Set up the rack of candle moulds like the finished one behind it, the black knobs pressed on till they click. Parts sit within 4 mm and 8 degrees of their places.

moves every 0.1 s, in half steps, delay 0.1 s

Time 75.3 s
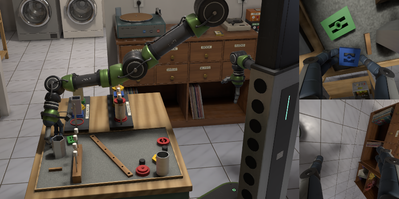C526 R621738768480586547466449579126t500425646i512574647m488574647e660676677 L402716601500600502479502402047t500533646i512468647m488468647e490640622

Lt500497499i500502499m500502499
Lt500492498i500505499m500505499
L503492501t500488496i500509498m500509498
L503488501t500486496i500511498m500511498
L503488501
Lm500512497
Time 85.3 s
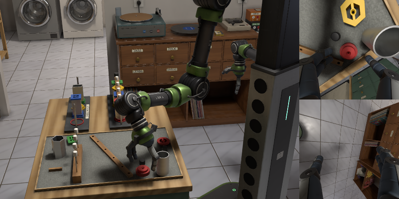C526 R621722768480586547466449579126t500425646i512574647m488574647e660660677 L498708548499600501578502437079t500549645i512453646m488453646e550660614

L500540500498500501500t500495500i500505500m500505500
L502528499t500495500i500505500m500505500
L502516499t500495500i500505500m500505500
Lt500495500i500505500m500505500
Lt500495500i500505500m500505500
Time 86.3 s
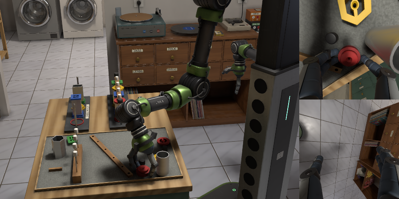C526 R621722768480586547466449579126t500425646i512574647m488574647e660660677 L498716548499600501578501437050t500536646i512468647m488468647e550660615

L501496502t500499500i500501500m500501500
L499482503500502500500t500493499i500504499m500504499
L495462508500506500500t500487497i500508498m500508498
L477438528500518500500t500483496i500512497m500512497
L457424552500534500500t500485496
L431420582500552500500t500485496i500513497m500513497
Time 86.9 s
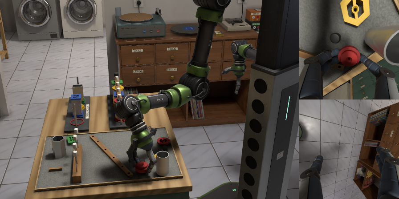C526 R621722768480586547466449579126t500425646i512574647m488574647e660660677 L496711550499600501575501434047t500533645i512469646m488469646e550660615

L412424605500564500500
L400432620500572500500t500485497
L397436626500576500500
L394436626500578500500
L394436626501578502500
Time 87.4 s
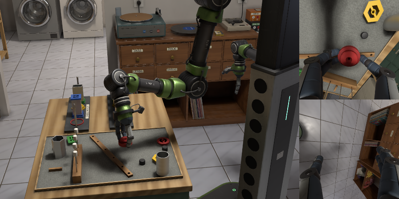C526 R621722768480586547466449579126t500425646i512574647m488574647e660660677 L478695571500600500538500408047t500533645i512469646m488470646e548661620

L394436626501576502500
L394436626503576501500
L394438626502576499500
L394438626502578499500
L394438626501578502500
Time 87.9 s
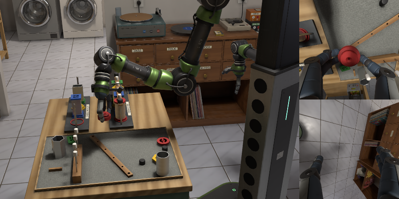C526 R621722768480586547466449579126t500425646i512574647m488574647e660660677 L455682599501600500482500402047t500533645i512469646m488470646e538658625

L394440626501576502500
L396448624503576501500
L396460622503574501500
L406480611503568501500
L417504598503560501500
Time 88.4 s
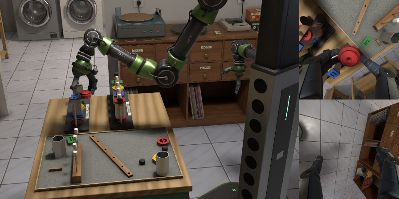C526 R621722768480586547466449579126t500425646i512574647m488574647e660660677 L432671626502600500431501427047t500533645i512469646m488470646e521651632

L438536575503548501500
L455566553504536502500
L475602529502524503500
L488628512502514503500
L500636500501510502500
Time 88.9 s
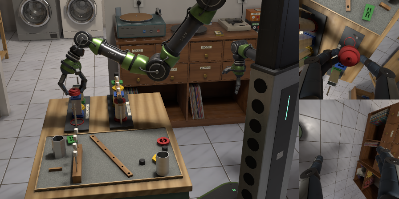C526 R621722768480586547466449579126t500425646i512574647m488574647e660660677 L419679643502600500410502456047t500533645i512469646m488470646e515647636

L503626498501506502500
L505604497501506502500
L503582498
L503556498
L503536498500502500500
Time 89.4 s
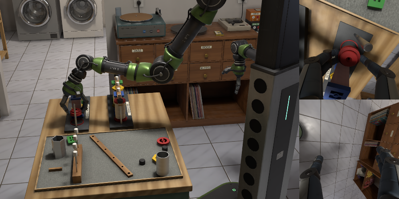C526 R621722768480586547466449579126t500425646i512574647m488574647e660660677 L418703643502600500408502461047t500533645i512469646m488470646e519650635

hold
hold
L502498499501500502500
hold
hold
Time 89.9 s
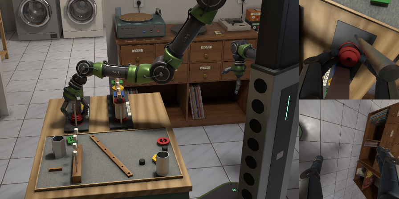C526 R621722768480586547466449579126t500425646i512574647m488574647e660660677 L418709643502600500407502462047t500533645i512469646m488470646e519650635

L503504501
L504510500
L504514500
L504514500
L502512499
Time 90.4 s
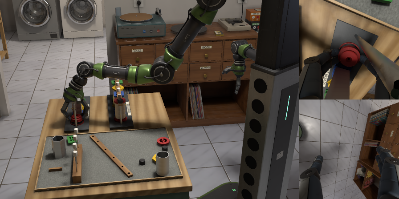C526 R621722768480586547466449579126t500425646i512574647m488574647e660660677 L418711643501600501407502462047t500533645i512469646m488470646e519650635

L502510499
L502506499500500500500
L503504501
L502502499
hold
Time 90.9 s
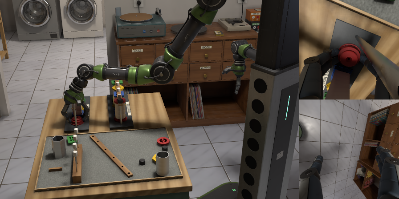C526 R621722768480586547466449579126t500425646i512574647m488574647e660660677 L419714643502600501407502462046t500533645i512469646m488470646e519650635

hold
L502500499t500493499i500507499m500507499
L502502499t500501500i500501500m500501500
Lt500501500i500498500m500498500
L502498499t500502500i500497500m500497500
L502482499t500503500i500496500m500496500
L503464498500498500500t500508500i500491500m500491500
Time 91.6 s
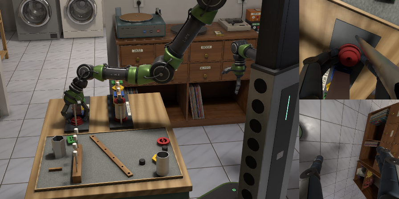C526 R621722768480586547466449579126t500425646i512574647m488574647e660660677 L419714643502600501407502462051t500535645i512467646m488468646e519650635

L511442484500494500500t500511500i500488500m500488500
L525434464500486500500t500508500
L546438425500472500500
L568450393500460500500i500498500
L584466369497450499500
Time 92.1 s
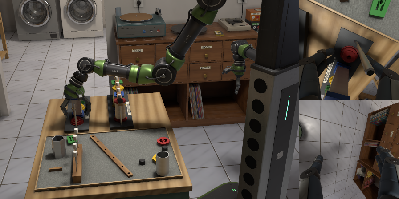C526 R621722768480586547466449579126t500425646i512574647m488574647e660660677 L421705639502600501409502458072t500545645i512456646m488456647e522652633

L596476362497446499500
L605484361497444499500
L611486362499444498500
L615486367499444498500
L620486371497444499500
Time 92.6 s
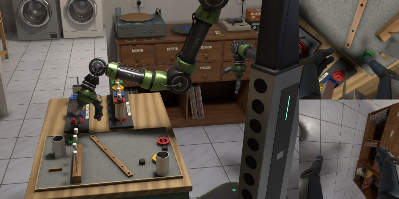C526 R621722768480586547466449579126t500425646i512574647m488574647e660660677 L441698608501600501434501425073t500546645i512455646m488455646e537658626

L625486375497444499500
L630486379497444499500
L635486383499444498500
L638486388499444498500
L641486393497444499500
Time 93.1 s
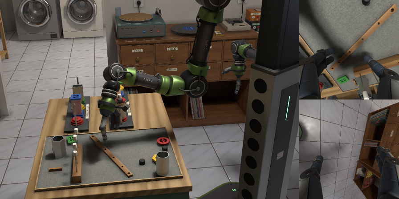C526 R621722768480586547466449579126t500425646i512574647m488574647e660660677 L467695581500600501470501405073t500546645i512455646m488455646e552661623

L642486399497444499500
L642486406497446499500
L637486414499448498500
L626490426499454498500
L610492438499460498500
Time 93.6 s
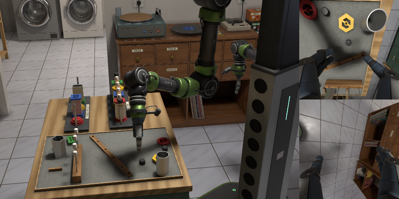C526 R621722768480586547466449579126t500425646i512574647m488574647e660660677 L497692560500600500511500401073t500546645i512455646m488455646e562662625

L589502453499468498500
L570508465499476498500
L546514476499484498500
L527516486
L513512494500496500500
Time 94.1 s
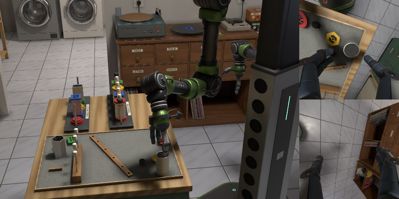C526 R621722768480586547466449579126t500425646i512574647m488574647e660660677 L515692549500600500533500406073t500546645i512455646m488455646e565662627

hold
hold
hold
L500516500t500495500i500504500m500504500
L500534500i500505500m500505500
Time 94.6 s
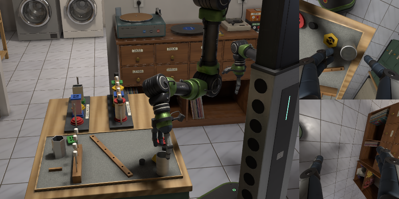C526 R621722768480586547466449579126t500425646i512574647m488574647e660660677 L517694549500600500535500406073t500546645i512455646m488455646e565662627

L500544500t500494500i500505500m500505500
L502540499t500495500i500505500m500505500
L502528499t500495500i500505500m500505500
L502516499t500495500i500505500m500505500
Lt500495500i500505500m500505500
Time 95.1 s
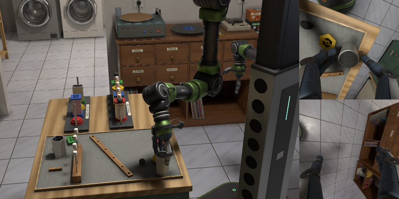C526 R621722768480586547466449579126t500425646i512574647m488574647e660660677 L517702549500600500535500406058t500537645i512462646m488462646e566662628

Lt500495500i500505500m500505500
Lt500495500i500505500m500505500
Lt500496500i500505500m500505500
Lt500496500i500505500m500505500
Lt500496500i500505500m500505500
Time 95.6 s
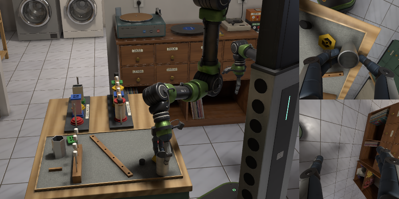C526 R621722768480586547466449579126t500425646i512574647m488574647e660660677 L516702549500600500535500406045t500531645i512469647m488469647e566662628

Lt500500501i500501500m500501500
L501496502t500495499i500504499m500504499
L498482504t500488497i500508498m500508498
L490466511500504500500t500484495i500511497m500511497
L468450531500516500500
L441442557500528500500t500485496i500513497m500513497
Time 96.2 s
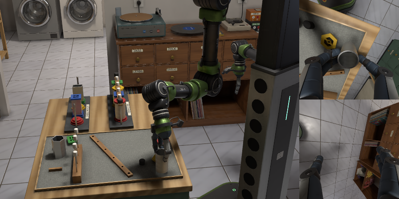C526 R621722768480586547466449579126t500425646i512574647m488574647e660660677 L515699550500600500534500406041t500528645i512471646m488471646e566662628

L413438584500540500500
L393438601500546500500
L383440611500550500500
L378442614500552500500
L379442616501554502500
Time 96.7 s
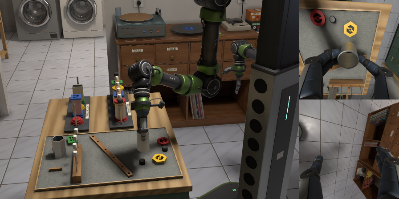C526 R621722768480586547466449579126t500425646i512574647m488574647e660660677 L498687566500600499508499400040t500528645i512471646m488471646e565662627

L378440614503554501500
L379440616503554501500
L379442616503554501500
L379440616501554502500
L379440616503554501500
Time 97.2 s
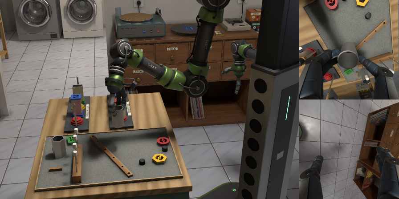C526 R621722768480586547466449579126t500425646i512574647m488574647e660660677 L469674594501600499465499406040t500528645i512471646m488471646e551661624

L378440614503554501500
L378440614503554501500
L378444614501554502500
L379448616501554502500
L384462613501552502500
